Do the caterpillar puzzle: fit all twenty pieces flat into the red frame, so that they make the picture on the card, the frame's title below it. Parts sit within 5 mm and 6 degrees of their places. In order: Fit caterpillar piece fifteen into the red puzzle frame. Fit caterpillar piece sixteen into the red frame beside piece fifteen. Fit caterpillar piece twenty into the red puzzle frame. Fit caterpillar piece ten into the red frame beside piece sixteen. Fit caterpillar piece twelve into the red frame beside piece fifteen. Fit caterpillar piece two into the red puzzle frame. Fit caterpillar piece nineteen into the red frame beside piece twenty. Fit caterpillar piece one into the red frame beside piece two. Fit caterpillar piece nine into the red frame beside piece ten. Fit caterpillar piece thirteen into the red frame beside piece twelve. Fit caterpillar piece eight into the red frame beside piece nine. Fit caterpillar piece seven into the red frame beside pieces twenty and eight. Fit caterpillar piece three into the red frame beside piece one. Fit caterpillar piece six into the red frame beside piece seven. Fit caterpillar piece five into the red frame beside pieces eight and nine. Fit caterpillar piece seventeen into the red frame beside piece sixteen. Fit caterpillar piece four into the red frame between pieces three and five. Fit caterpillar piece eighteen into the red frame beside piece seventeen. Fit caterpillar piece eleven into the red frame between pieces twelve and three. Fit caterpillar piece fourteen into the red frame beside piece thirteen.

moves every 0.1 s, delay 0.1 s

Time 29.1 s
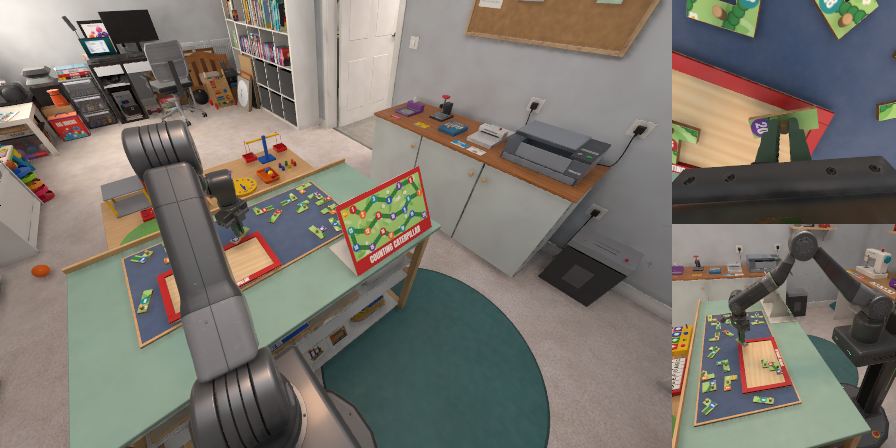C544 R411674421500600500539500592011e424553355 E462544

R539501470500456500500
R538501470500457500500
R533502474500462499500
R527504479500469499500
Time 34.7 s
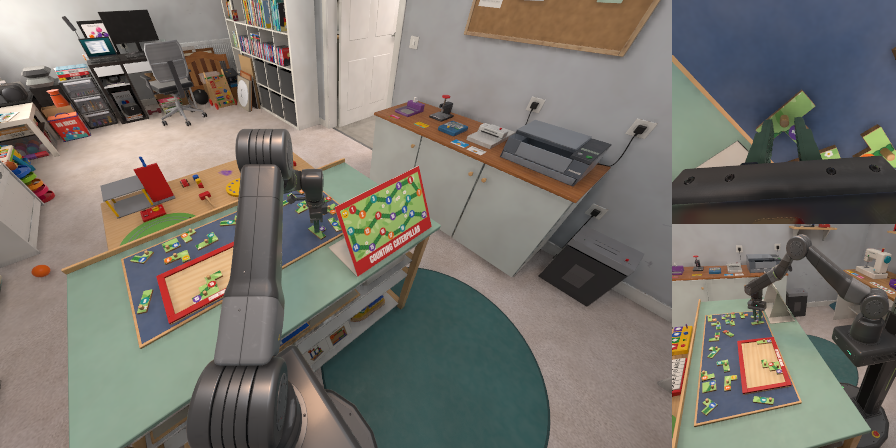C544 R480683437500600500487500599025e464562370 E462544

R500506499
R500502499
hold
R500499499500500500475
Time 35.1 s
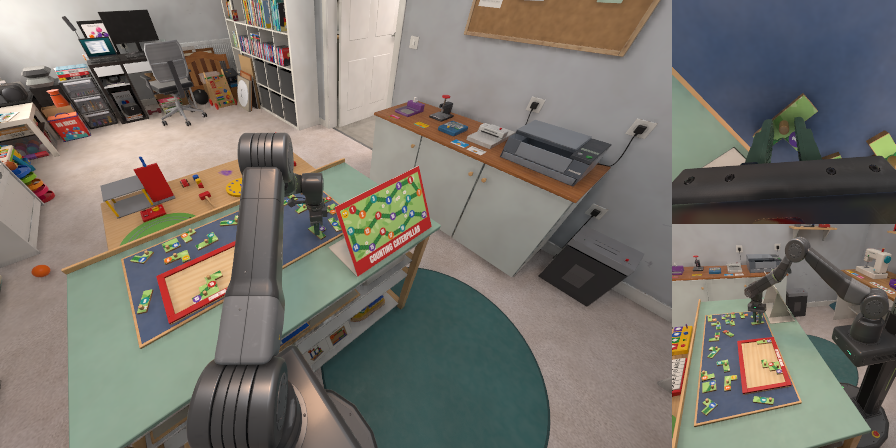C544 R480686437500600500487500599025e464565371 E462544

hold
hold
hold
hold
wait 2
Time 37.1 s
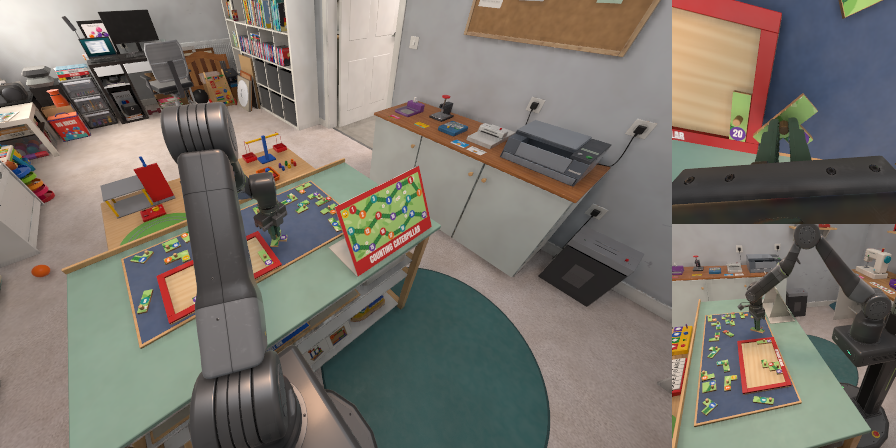C544 R440674416500600500564500577011e441545355 E462544

R444500470500533501500
R445501470500533501500
R446501471500532501500
R453503474500528500500
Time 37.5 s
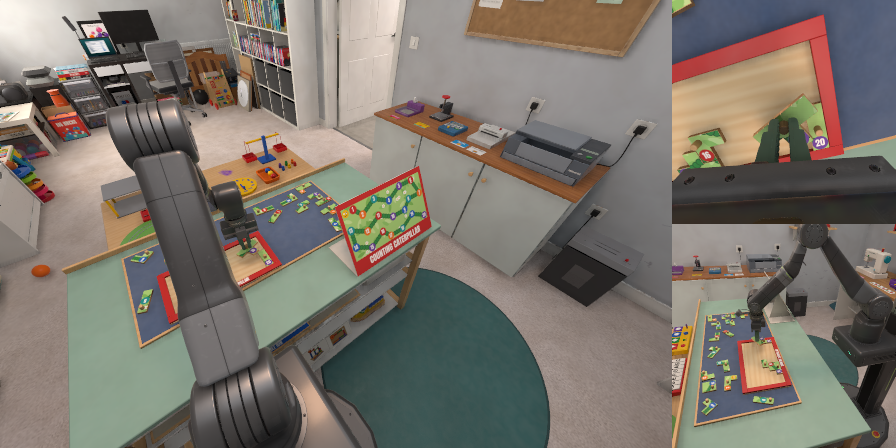C544 R416674404500600500593500536011e427542347 E462544

R462504478500524500500
R474507485500517501500
R484509491500510501500
R493511496
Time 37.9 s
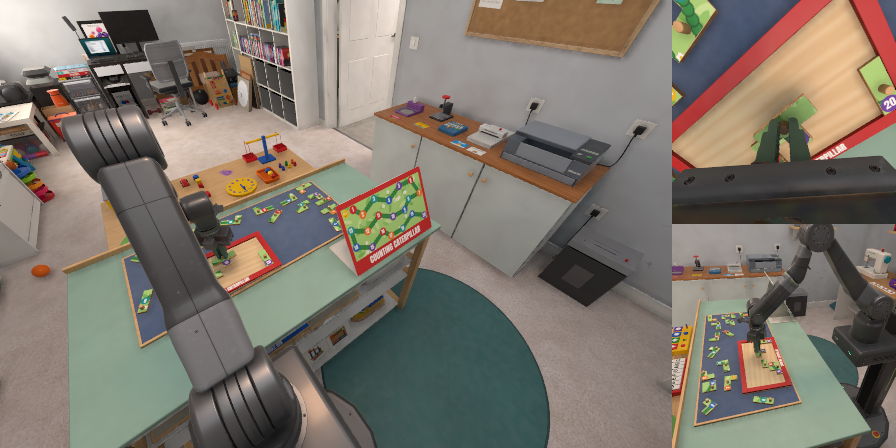C544 R400676395500600501600500502011e417543342 E462544

R499512498
R501509499
R501505500
hold
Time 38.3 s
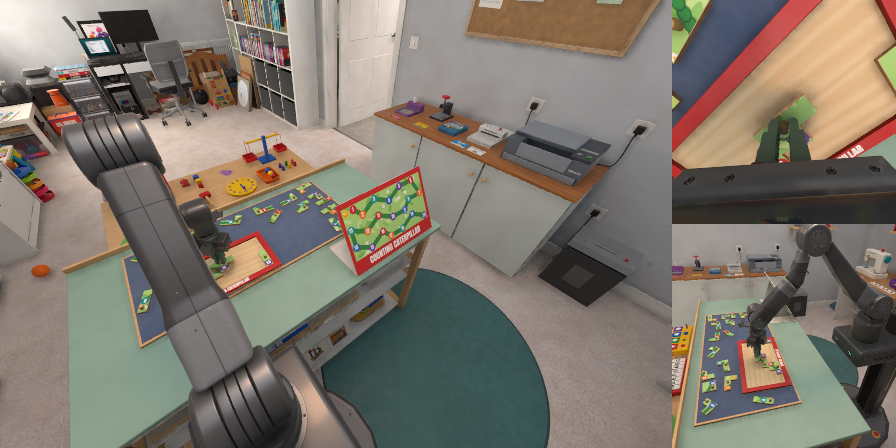C544 R398681394500600500600500499011e415546343 E462544

hold
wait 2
R501501499
R501503499
R501505498
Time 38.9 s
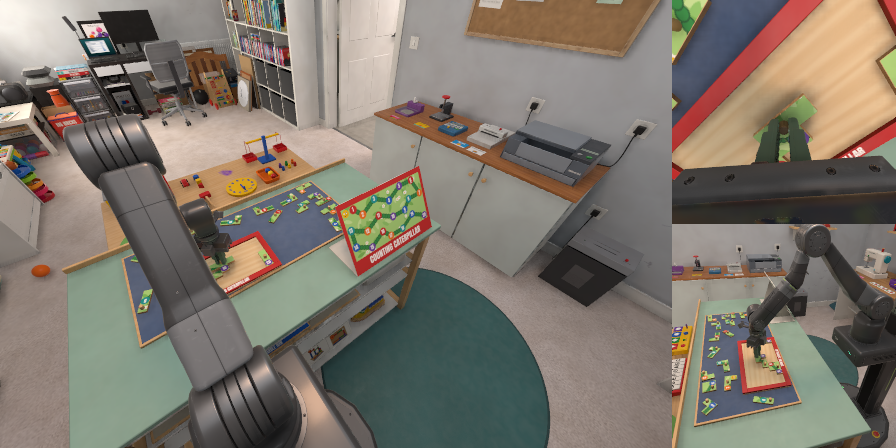C544 R398682394500600500600500499011e414547344 E462544

R500506499
R500505499
R500503499
hold
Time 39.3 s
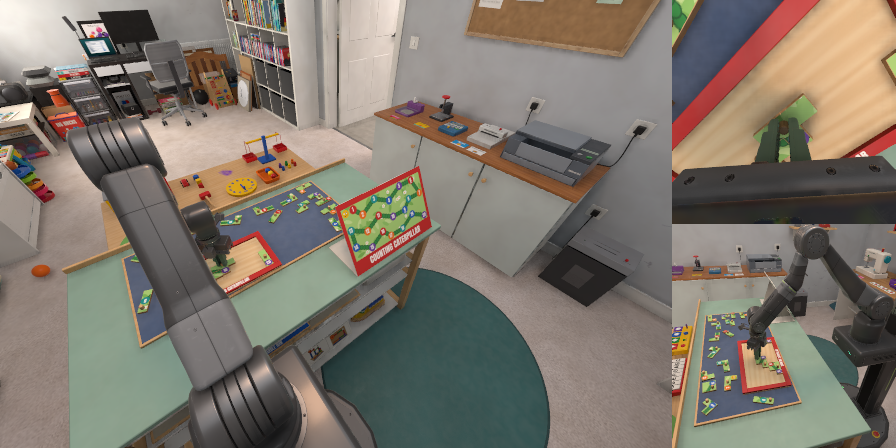C544 R398684394500600500600500499011e414548344 E462544

hold
hold
R501500500
R501500500500500500510
R501500500500500500509
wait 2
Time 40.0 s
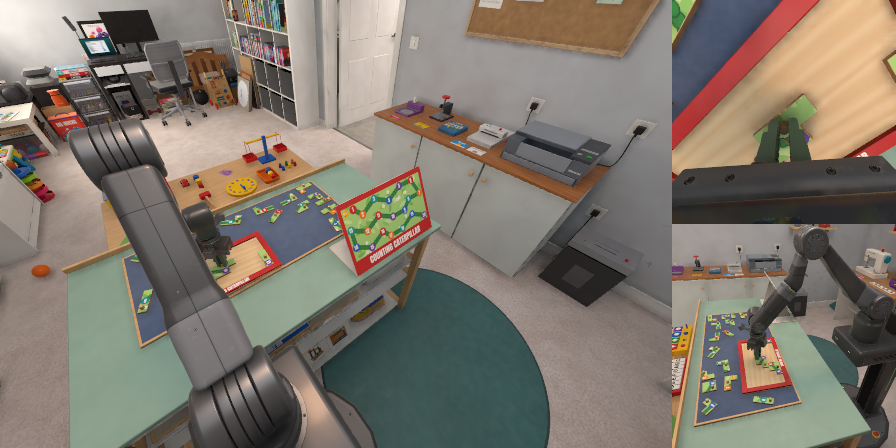C544 R398685394500600500600500499011e414549345 E462544

R501498499
R501490499
R499482500500500500506
R495479504501500500500
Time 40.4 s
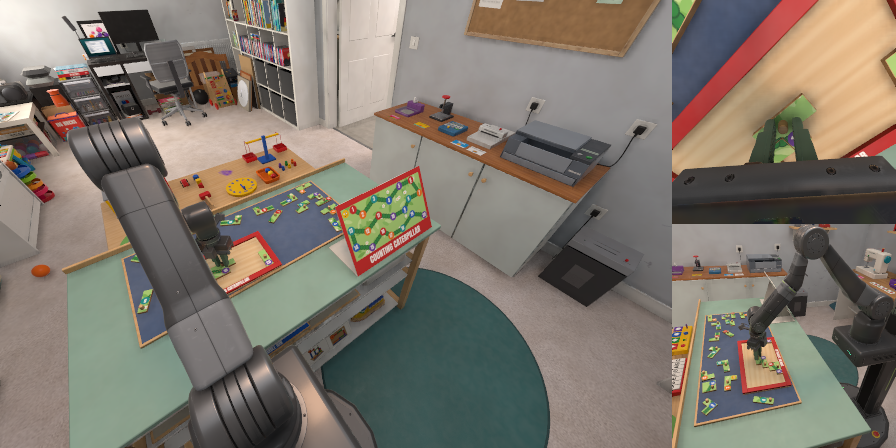C544 R398682394500600500600500499020e415546343 E462544

R489481510
R479486519502501500500
R469490529503501500500
R462494536504501500500
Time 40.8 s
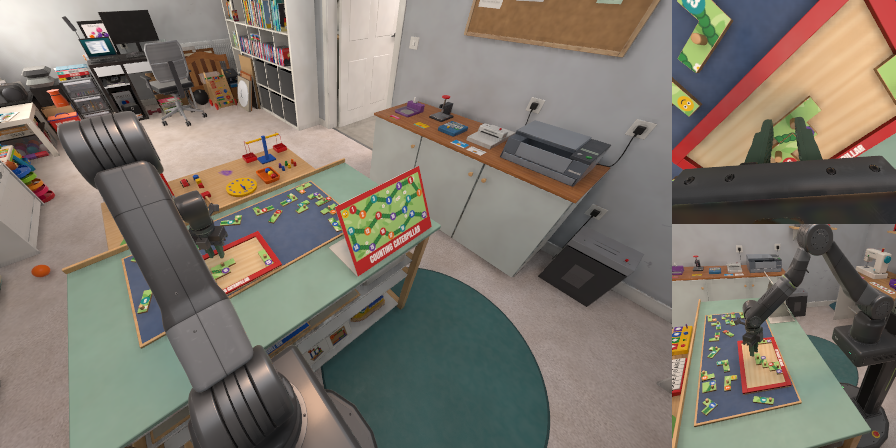C544 R393676399500600502600500498026e414546342 E462544

R457496539504501500500
R456498540504501500500
R456500541505500500500
R456501542505500500500
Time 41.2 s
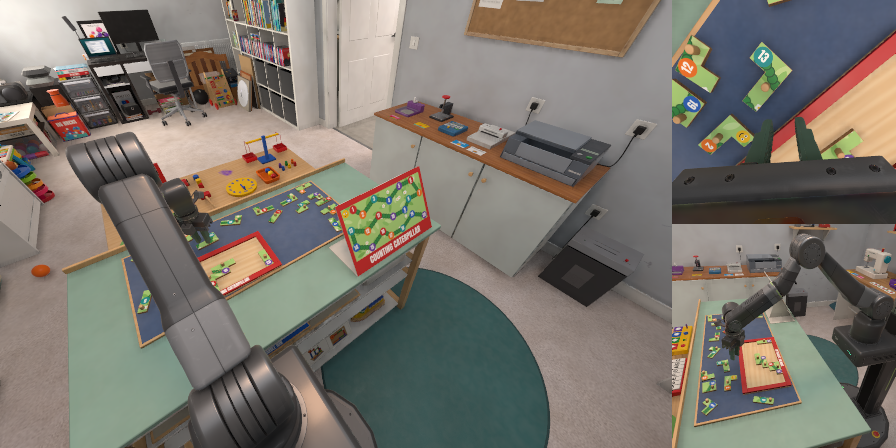C544 R375674415500600507600500497026e407557346 E462544

R457502540505501500500
R463504535504501500500
R469506528503501501500
R479508520503500501500
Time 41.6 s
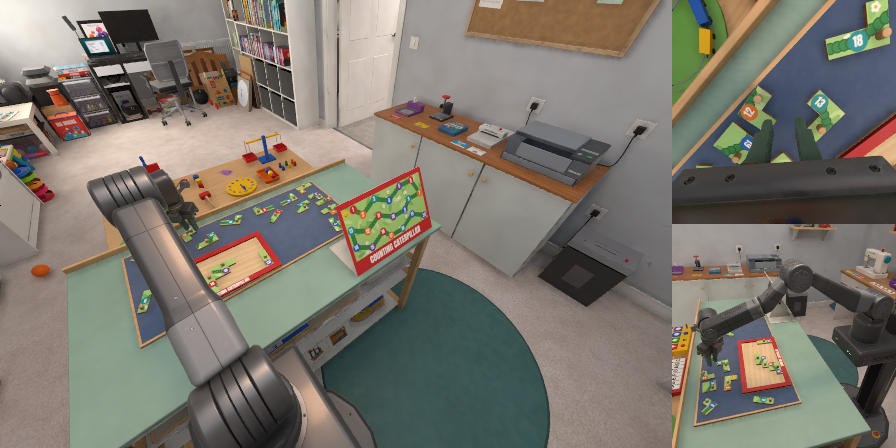C544 R358675432501599513600499495026e398577352 E462544

R488510512
R495507505
hold
hold
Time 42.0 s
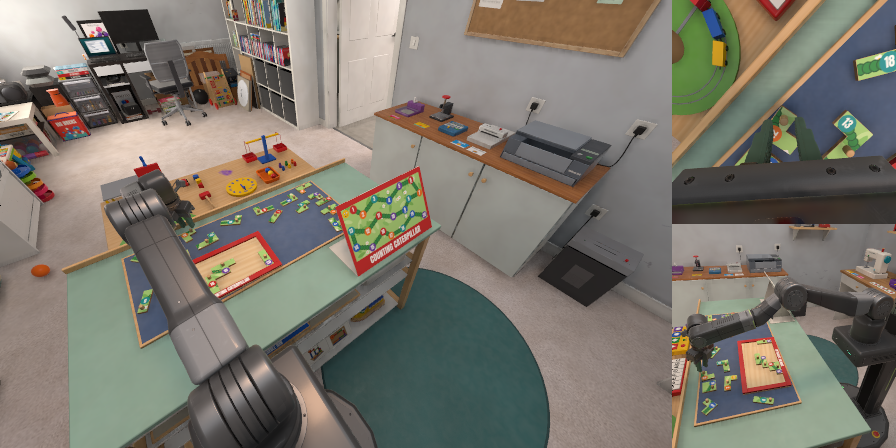C544 R351679438501599515600500495026e395591354 E462544

hold
hold
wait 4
R501503500
R501507500
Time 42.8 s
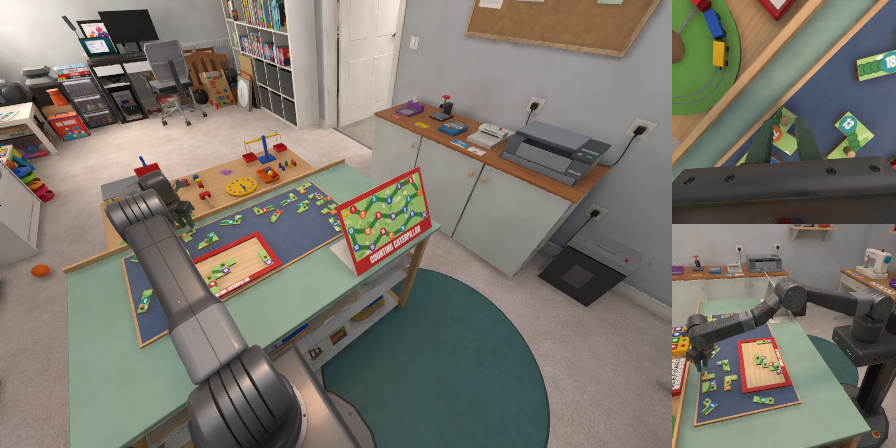C544 R351679438501599515600500495026e395591354 E462544

R501511499
R501512499
R501510499
R501506499
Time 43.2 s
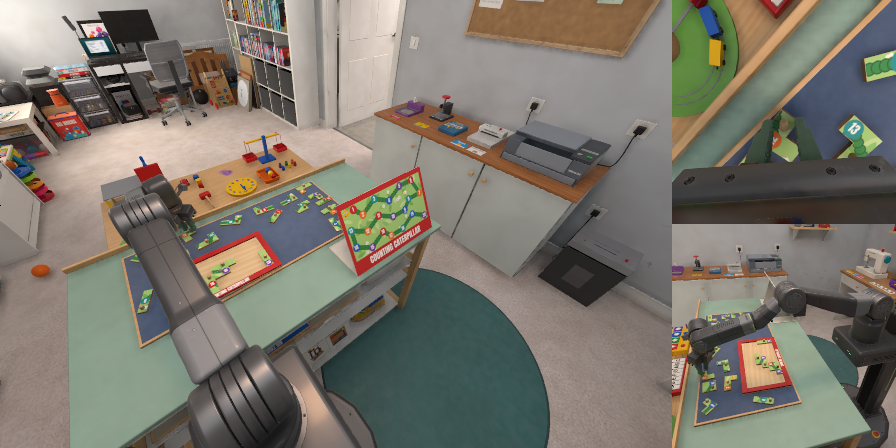C544 R351685438501599515600500495026e395595354 E462544

R501502499
hold
R500499499501500500475
hold
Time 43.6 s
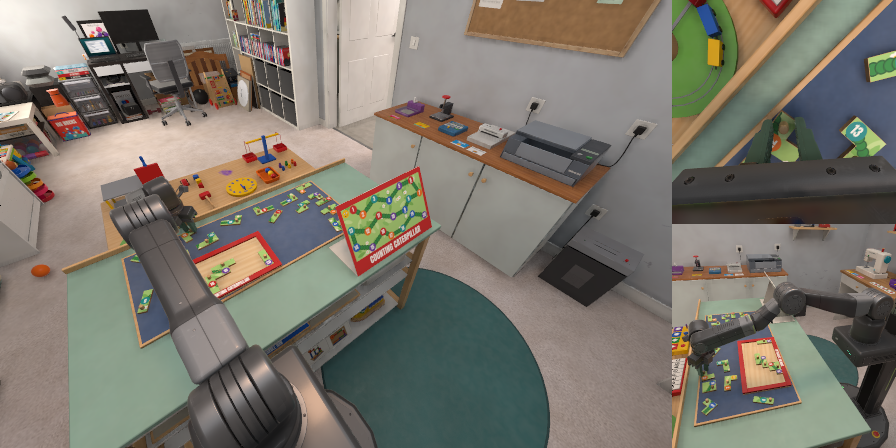C544 R351685439501599515600500495026e395595354 E462544

hold
R501499500
hold
hold
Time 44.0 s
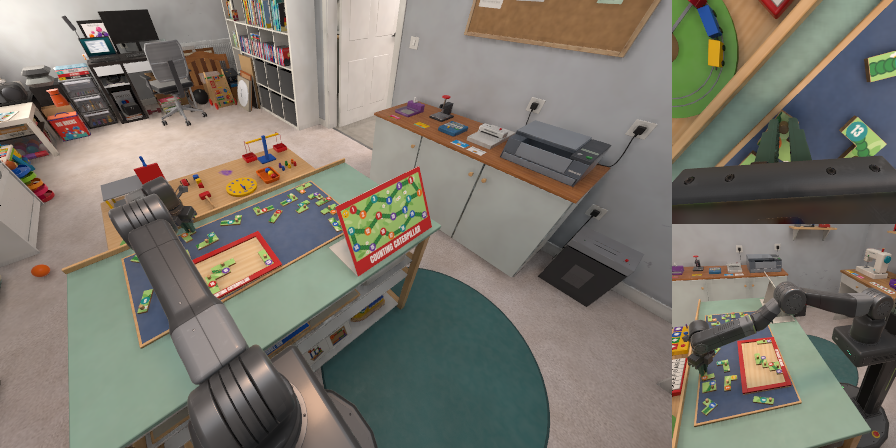C544 R351686439501599516600500495011e395595354 E462544

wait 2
R501490499
R501481498
R504475494500501500500
R507477487
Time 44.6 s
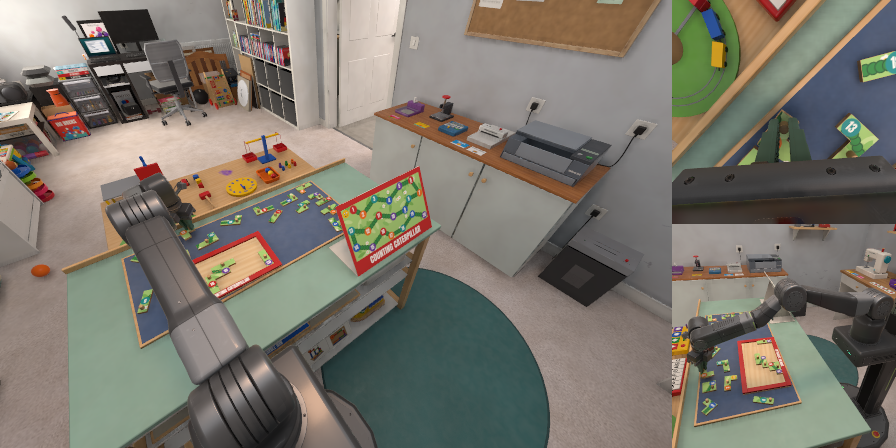C544 R351681438501599516600500495011e395592354 E462544

R513481476500502500500
R519487464499503500500
R525492456499504500500
R527495452500504500500
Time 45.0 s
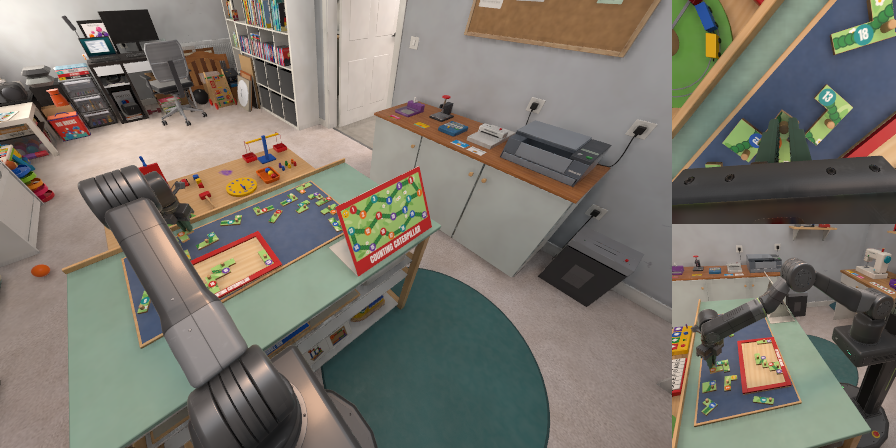C544 R357674427501599516600500492011e398573349 E462544

R527497450500505499500
R527498450499505499500
R528499451499504500500
R528500451500504500500
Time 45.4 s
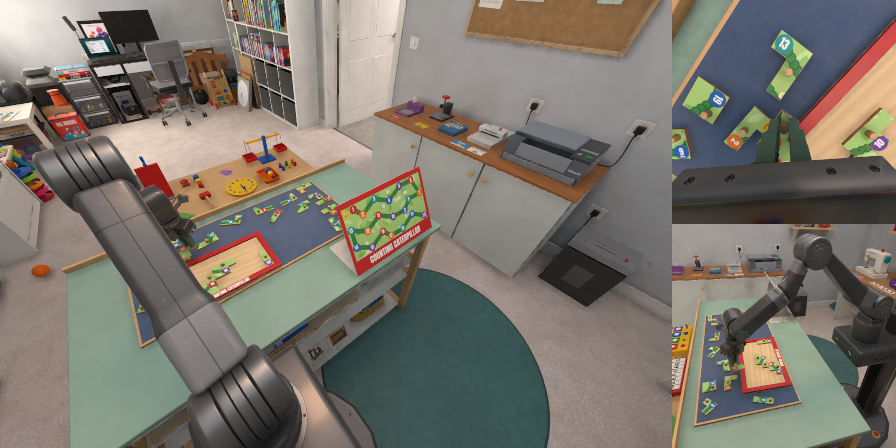C544 R370673403502599516599500484011e403550337 E462544

R528501450500505499500
R527502451499505499500
R523503458499504500500
R519504466500503500500
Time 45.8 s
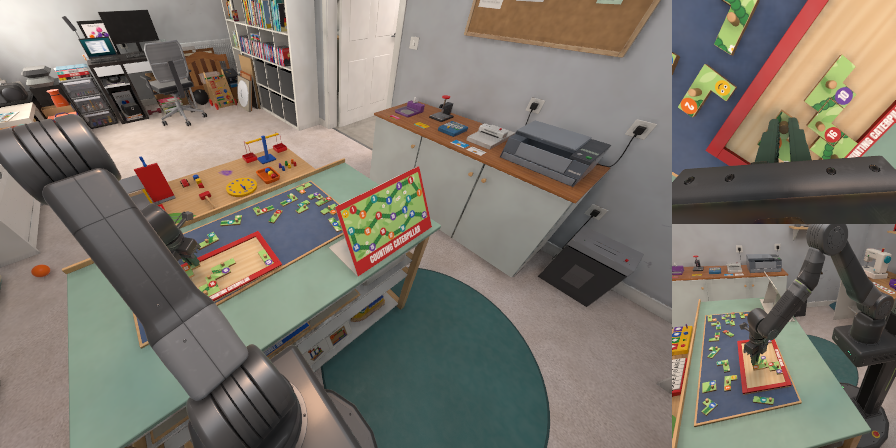C544 R380674385504599516598500478011e405542330 E462544

R514507476
R508509485500501500500
R504512493
R502512498
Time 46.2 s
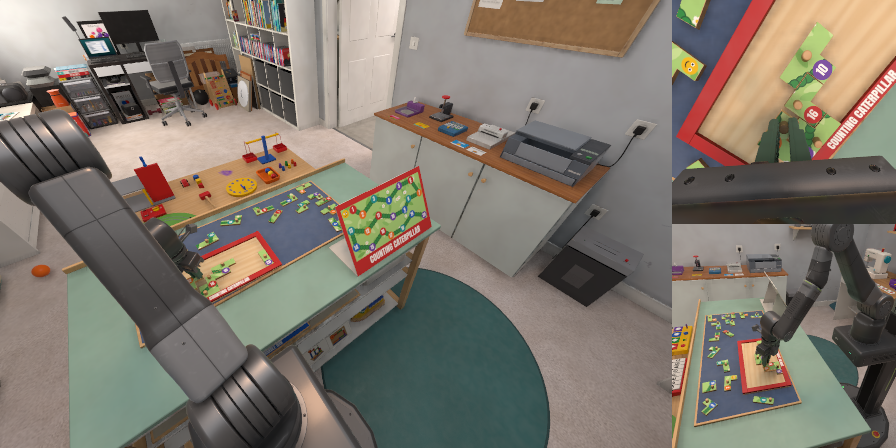C544 R385677376504599516597500476011e405539327 E462544

R501509500
R501505500
hold
hold
